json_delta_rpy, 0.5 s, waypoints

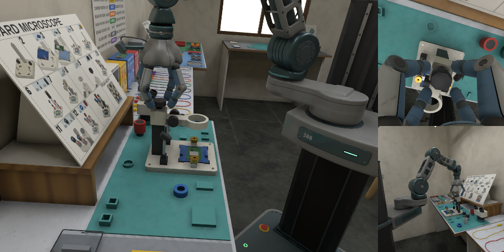R 454 -325 968, 0 0 -100, -96 -28 0, 55, tips 0 -37 157, 37 0 157, 0 37 157, -37 0 157. Base. Camera 868 204 1215, -64 -63 -43, -72 69 7

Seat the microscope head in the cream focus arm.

{"arm": {"position": {"x": -11.6, "y": -26.3, "z": 27.7}, "rotation": {"roll": -0.1, "pitch": -0.2, "yaw": 0.2}, "thumb": {"thumb_x": 0.0, "thumb_y": -0.5, "thumb_z": -0.4}, "index": {"index_x": 0.3, "index_y": 0.0, "index_z": -0.1}, "middle": {"middle_x": 0.0, "middle_y": 0.3, "middle_z": -0.1}, "ring": {"ring_x": -0.7, "ring_y": 0.0, "ring_z": -0.3}}}
